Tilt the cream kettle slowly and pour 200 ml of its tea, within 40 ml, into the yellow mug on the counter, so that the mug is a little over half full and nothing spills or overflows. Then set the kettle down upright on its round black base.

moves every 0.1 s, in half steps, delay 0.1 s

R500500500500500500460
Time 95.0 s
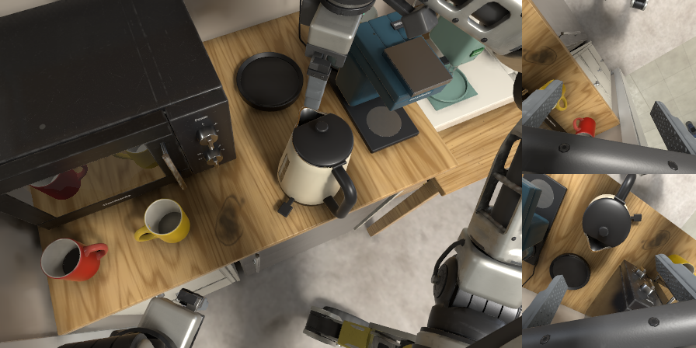C569 R523603330500600500462500407110e584578307 L475617238500600500462500407110e488577169

R496500498499498502460 L499500502
R492502499500492504460 L497502503501498498500
R486504498500486509467 L493504506503494497500
R478504495498480514500 L488506508504490495500
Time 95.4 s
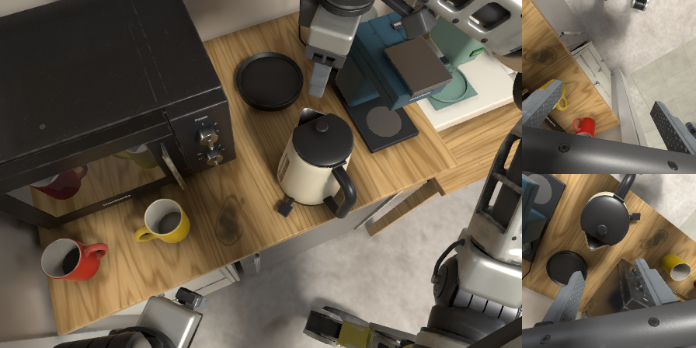C569 R522603330498600500466499406049e584578307 L474617239501600501463501407110e487577169

R471502491498474519500 L485506509505486494500
R467502491499468522500 L482508511507484490500
R463502490497464525500 L478510514508482488500
R462502487497464525500 L475512517509478489500
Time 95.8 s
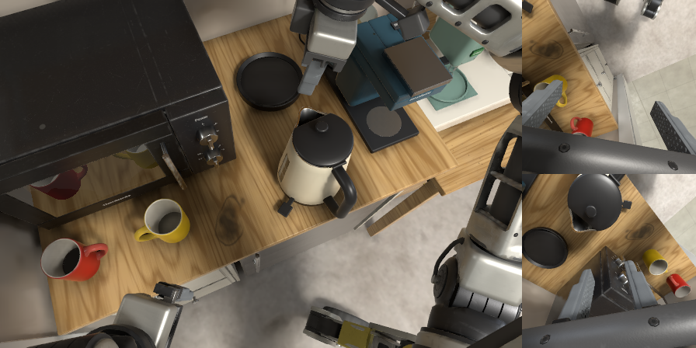C569 R515604328483598497488494401039e586581310 L471619241507600506474507404110e485579170

R465502486499464526500 L473512521509476489500
R467502485501464527500 L471512520510474487500
R470502484499464526500 L469514521510474487500
R472502485499464526500 L466514522513472486500
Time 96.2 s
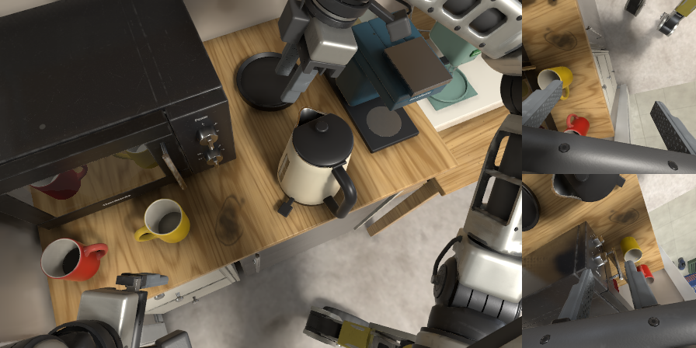C569 R507604325466593489517494402039e587586314 L464622246514598515494516401110e482584171

R474502484501464527500 L465514524513472486500
R475502482501466527500 L465512524511472485500e477534507
R477502483501468527500 L467512525511472485500e474538508
R481502485500468529500 L465514524513472486500e479534503
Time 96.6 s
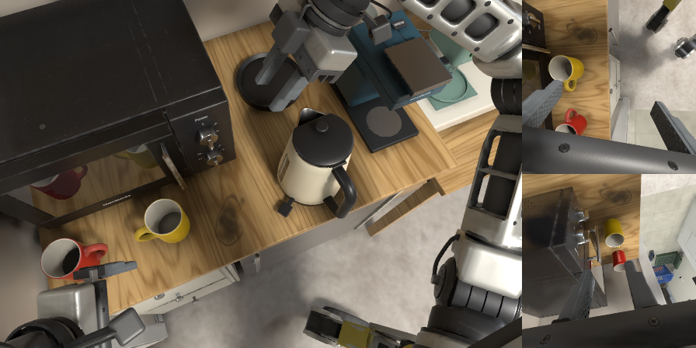C569 R502605321452585478543501410039e589592318 L457624251521594527517524404110e477590173

R484502482502466529500 L465514524513472486500
R487500481503468532500 L468512523511474485500
R490502482503470532500 L470510522510476487500
R493502481503470532500 L471510520509476489500e486526502
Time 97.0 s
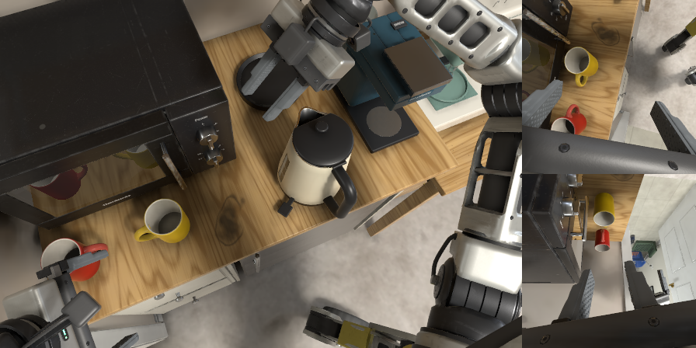C569 R498605317440573466563516424039e591600322 L449627256524588540540529413110e473597174

R498502481505472533500 L472510518509478489500
R500504480504474535500 L474510514509480491500
R505506480506474536500 L479508512506484492500
R510504483506476536500 L483504512505486494500
